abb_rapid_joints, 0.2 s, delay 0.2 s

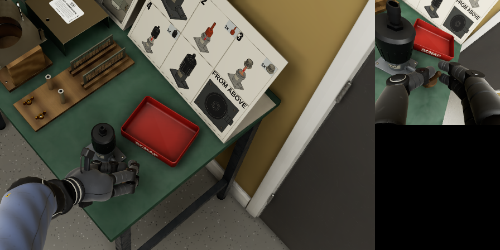R joints 127 7 -140 117 -26 -34 -132, 830 87 87, 72 29 -63, 62 -69 38, 5, tips 0 -16 177, 15 10 178, -15 14 178. Torso joints 561. Base. Camera 701 -387 1376, 22 38 -90, 94 -34 8
MoveAbsJ [127.5,7.3,-140.0,117.3,-26.0,-33.6,-132.4], vmax, fine, tool0;
g_MoveTo 5.0;
Set_thumb [0.0,-15.5,176.6];
Set_index [15.2,10.3,178.0];
Set_middle [-15.2,13.8,178.1];
Set_torso [560.7];
Set_base [0.0,0.0,0.0];

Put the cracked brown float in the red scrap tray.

MoveAbsJ [127.5,7.5,-139.7,117.3,-26.3,-33.4,-132.5], vmax, fine, tool0;
g_MoveTo 0.0;
Set_thumb [0.0,-9.5,174.5];
Set_index [15.2,8.6,176.5];
Set_middle [-15.2,10.3,176.6];
